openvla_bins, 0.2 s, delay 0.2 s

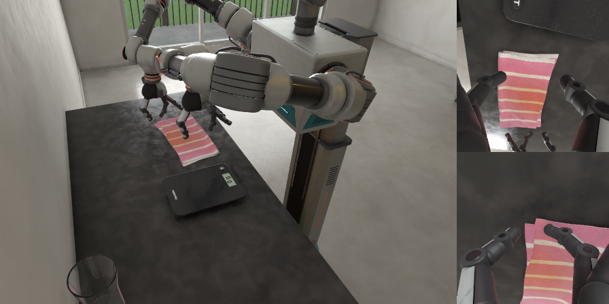R -285 -145 1275, -6 80 59, 77 -34 54, 30, tips 0 -26 145, 23 103 129, 0 22 147, -23 103 129. L -95 -70 1027, -1 79 61, -86 31 -41, 69, tips 0 45 145, 23 -100 131, 0 -42 146, -23 -102 129. Base. Camera 699, 3 -80 -60

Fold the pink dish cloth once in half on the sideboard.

129 129 130 130 122 121 30 128 132 126 128 127 128 128 122 125 128 128 128 128 128 128 128 128 128 141 128 128 128 128 128 128 128 128 128 128 128 128 128 128 128
